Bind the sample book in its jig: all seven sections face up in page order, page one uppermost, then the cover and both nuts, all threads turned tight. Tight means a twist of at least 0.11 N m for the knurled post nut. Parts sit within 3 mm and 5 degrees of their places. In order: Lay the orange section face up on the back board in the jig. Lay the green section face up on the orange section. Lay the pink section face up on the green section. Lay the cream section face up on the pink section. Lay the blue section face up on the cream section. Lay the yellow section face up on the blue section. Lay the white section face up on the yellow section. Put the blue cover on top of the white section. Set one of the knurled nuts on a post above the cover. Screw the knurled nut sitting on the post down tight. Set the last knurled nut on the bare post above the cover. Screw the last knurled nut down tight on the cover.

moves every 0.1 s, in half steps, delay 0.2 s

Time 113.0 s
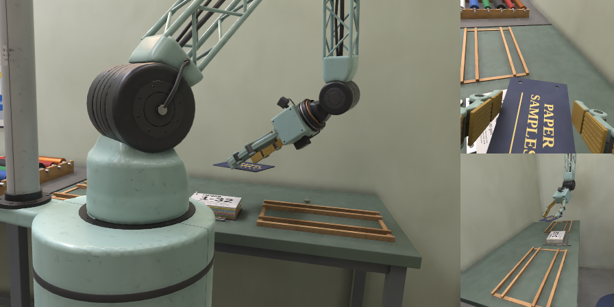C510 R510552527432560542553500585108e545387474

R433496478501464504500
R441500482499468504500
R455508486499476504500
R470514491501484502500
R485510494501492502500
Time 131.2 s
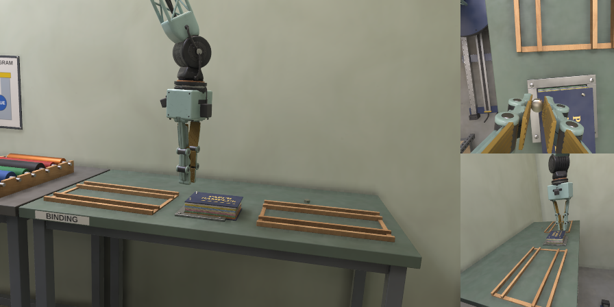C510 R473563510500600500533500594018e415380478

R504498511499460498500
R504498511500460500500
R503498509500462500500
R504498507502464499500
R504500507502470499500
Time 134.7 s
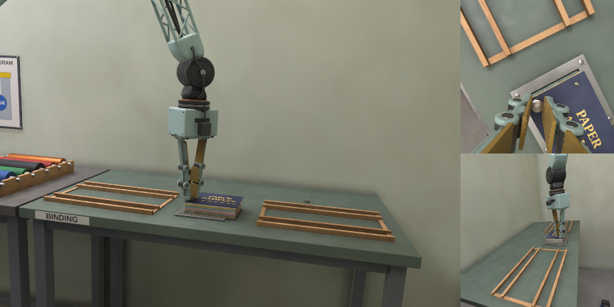C510 R474575514500600500582500557018e423389485

R500506500501586502500
R500504500500586500500
R500504500500586500500
R500504500500586500500
R500504500500584500500
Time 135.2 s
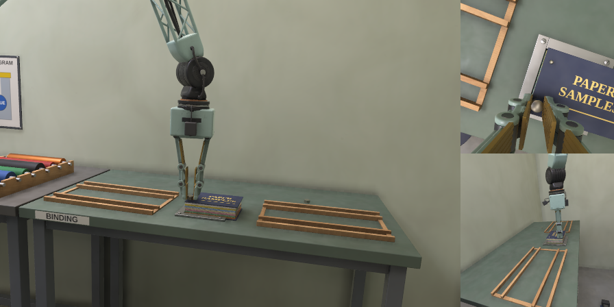C510 R474575514500600500599500484018e423389485

R500504500500584500500
R500504500500586500500
R500504500500586500500
R500504500500586500500
R500504500500586500500
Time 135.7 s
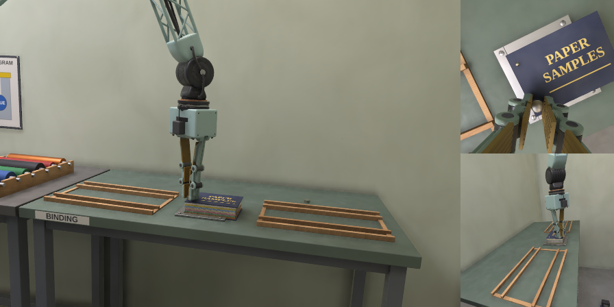C510 R474575514500600500560500420018e423389485

R500504500500586500500
R500504500500586500500
R498504501500584500500
R498504501500584500500
R498504501500586500500
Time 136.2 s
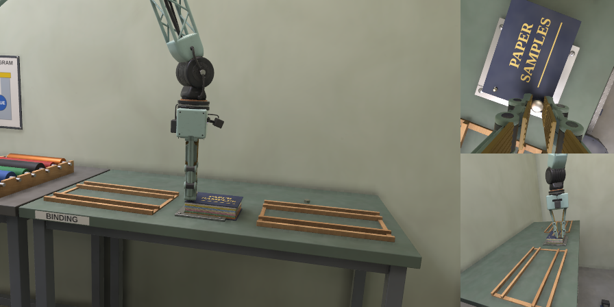C510 R474575514500600500487500401018e423389485

R500504500500586500500
R500504500500586500500
R500504500500584500500
R498504501502584499500
R498504501502586499500
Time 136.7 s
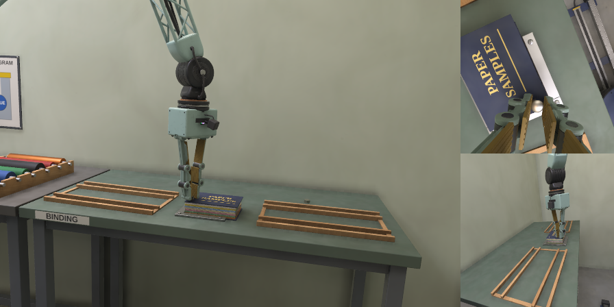C510 R474575514500600500422500437018e423389485

R498504501500586500500
R500504500501586502500
R498504501501586502500
R498504501503586501500
R498504501500584500500
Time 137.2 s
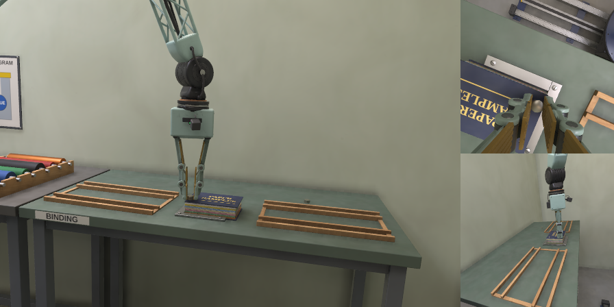C510 R474575514500600500400500509018e423389485

R498504501500584500500
R498504501500576500500
R498504501500546500500
hold
hold
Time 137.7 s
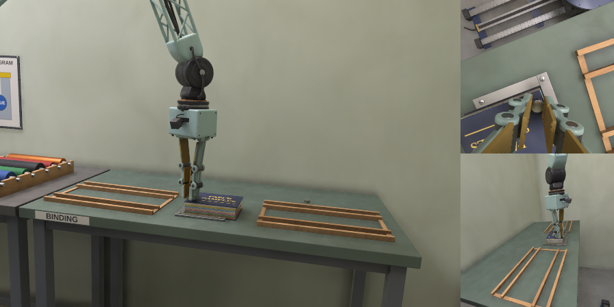C510 R474576514501600500430500572018e423389485

R500504500501500502510
R500504500501500502507
R500504500500500500500
hold
hold
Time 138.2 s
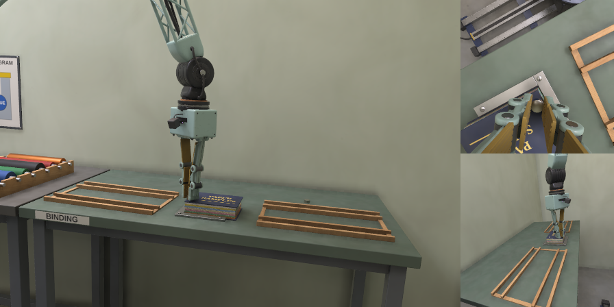C510 R474576514500600500432500573023e423389485

R500498500500476500500
R500500500500442500500
R500500500500422500500
R500500500500416500500
R500500500500416500500
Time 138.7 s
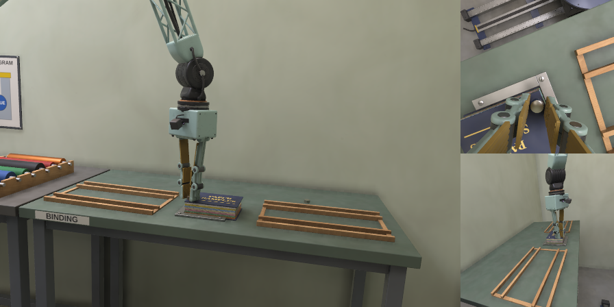C510 R474576514500600500415500553025e423389485

R500500500500416500500
R500500500500416500500
R500500500500416500500
R500500500500416500500
R500500500500416500500
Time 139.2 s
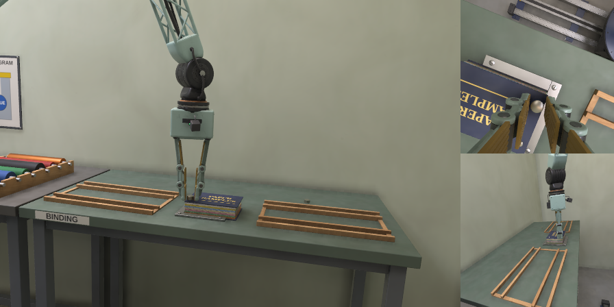C510 R474576514500600500402500479025e423389485

R500500500500416500500
R500500500500416500500
R500500500500416500500
R500500500500416500500
R500500500500416500500
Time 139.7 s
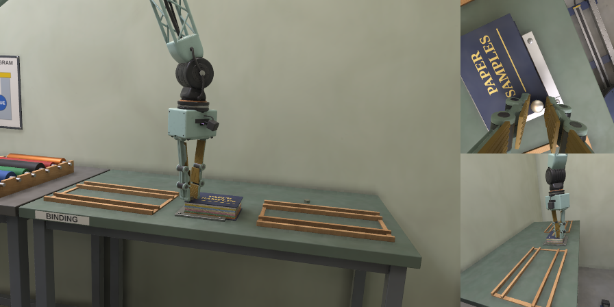C510 R474576514500600500444500417025e423389485

R500500500500416500500
R500500500500416500500
R500500500500416500500
R500500500500416500500
R500500500500416500500
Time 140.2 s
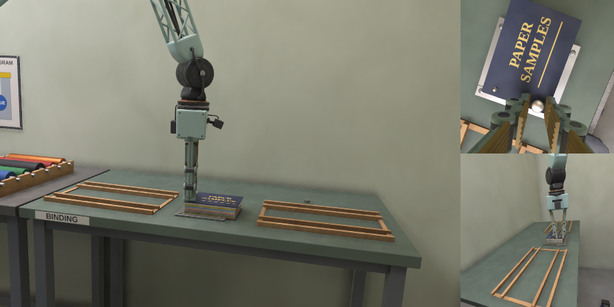C510 R474576514500600500517500402025e423389485

R500500500499414498500
R500500500499414498500
R500500500500416500500
R500500500500416500500
R500500500500416500500
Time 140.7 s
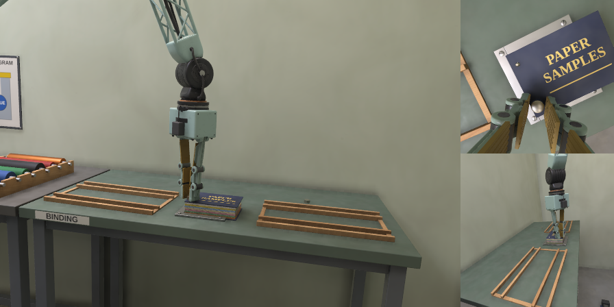C510 R474576514500600500581500442025e423389485

R500500500500416500500
R500500500500416500500
R500500500500416500500
R500500500500416500500
R500500500500416500500
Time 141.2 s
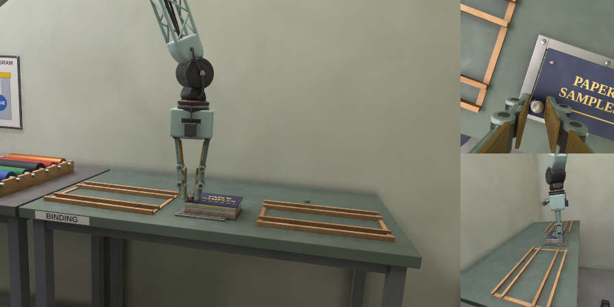C510 R474576514500600500599500514025e423389485

R500500500500416500500
R499500498500416500500
R500500500500416500500
R500500500500416500500
R500500500500416500500
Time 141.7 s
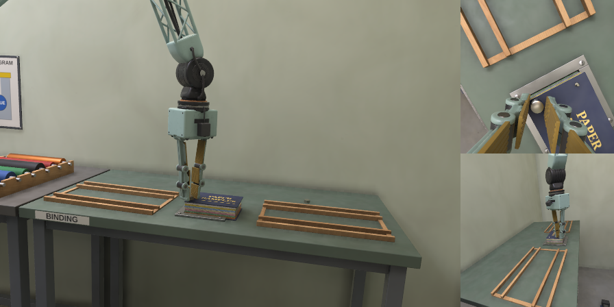C510 R474576514500600500561500579025e423389485

R500500500500416500500
R500500500500416500500
R500500500500420500500
R500500500500448500500
R500500500500480500500
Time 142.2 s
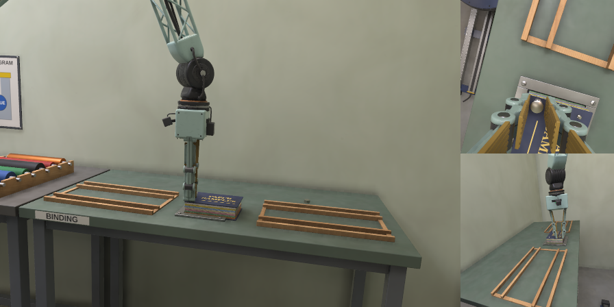C510 R474576514500600500489500599025e423389485

hold
hold
R500500500500500500487
hold
hold
hold
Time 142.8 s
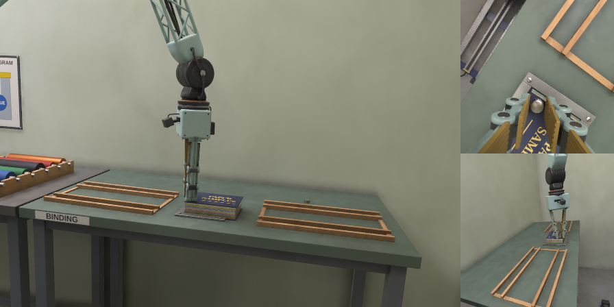C510 R474576514500600500473500596025e423389485

hold
hold
R500500500500504500500
R500500500500532500490
R500500500500564500500
R500500500500580500500
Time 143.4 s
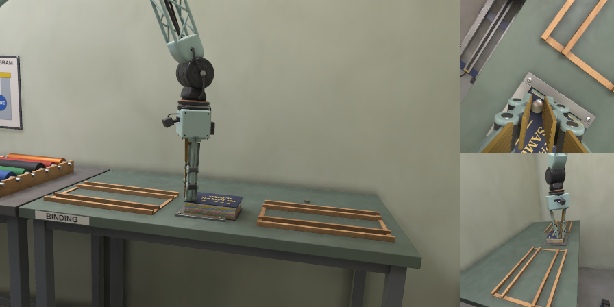C510 R474576514500600500476500597018e423389485

R500500500500584500500
R500500500500584500500
R500500500500584500500
R500500500500584500500
R500500500500584500500
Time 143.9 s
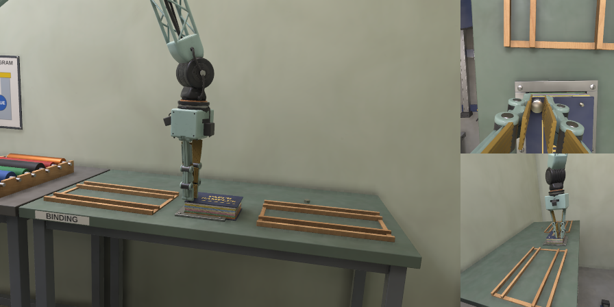C510 R474576514500600500547500588018e423389485

R500500500500584500500
R500500500500584500500
R500500500500584500500
R500500500500584500500
R500500500500584500500
